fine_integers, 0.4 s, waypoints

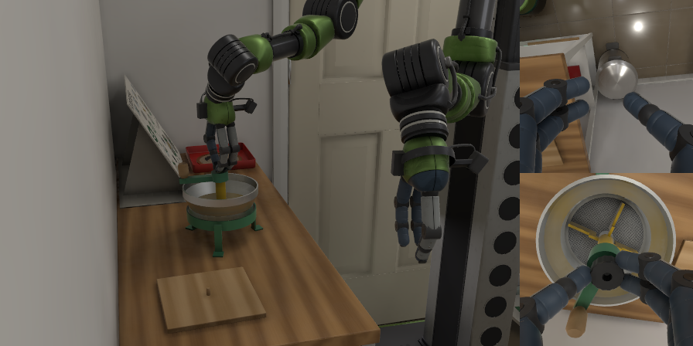R 584 104 176, 0 2 -100, -32 95 2, 21, tips 0 -21 144, 12 17 146, -12 18 146. L 382 611 209, 0 0 -100, 17 99 0, 30, tips 0 24 146, 12 -23 147, -12 -23 147. Base. Camera 737 1267 569, -19 -92 -34, -98 20 -1
58409,10446,17645,-5035,30976,247,2093,0,-2069,14445,1152,1650,14574,-1152,1818,14599,38222,61070,20888,-2660,-31302,15,2961,0,2384,14567,1152,-2306,14654,-1152,-2267,14668,0,0,0

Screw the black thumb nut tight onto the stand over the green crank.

58521,10392,17674,-10432,29639,98,2791,0,-2425,14469,1151,1986,14595,-1152,2158,14621,38291,61120,20842,-2661,-31297,32,2987,0,2389,14563,1151,-2334,14646,-1151,-2275,14662,4,23,4
